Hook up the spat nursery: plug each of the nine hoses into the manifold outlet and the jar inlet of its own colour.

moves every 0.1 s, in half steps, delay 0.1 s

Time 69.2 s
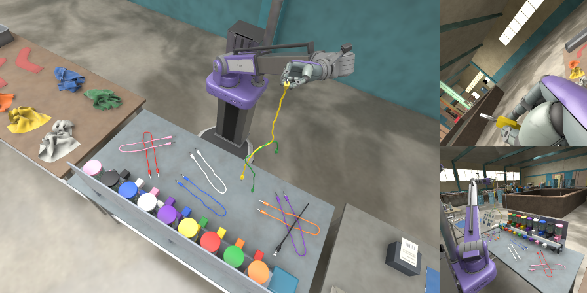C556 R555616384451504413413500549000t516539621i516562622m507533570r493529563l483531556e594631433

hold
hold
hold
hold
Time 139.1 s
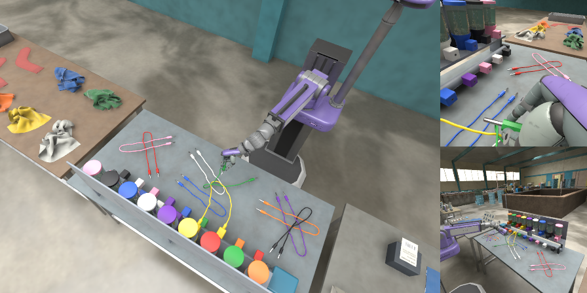C556 R520780409477583448409501542000t514536621i516559622m507533570r492529564l483531556e576738444

R459494537
R478498518502506500500
Rt506525488i505474489
R500498502t504517493i503483494m500500499r500500498l500500499
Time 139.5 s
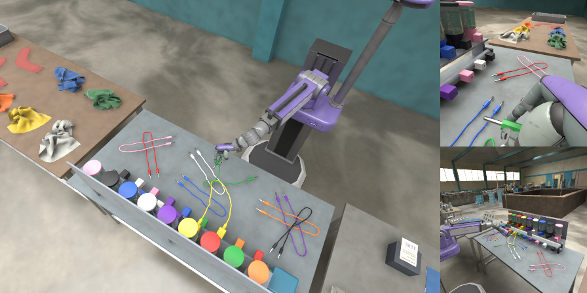C556 R512779415472583451413501550000t515536621i516559622m507533570r492529564l483531556e570737446

R500498502502500502500t503513495i502486496
Rl501500500
Rt501513495l501500501
hold
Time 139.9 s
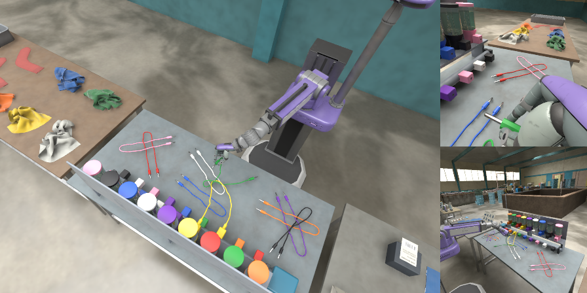C556 R512779415471583452413499550000t517535621i516559622m507532569r492529563l483531555e570737445

B501503500
B505514500
B510528500
B514541500
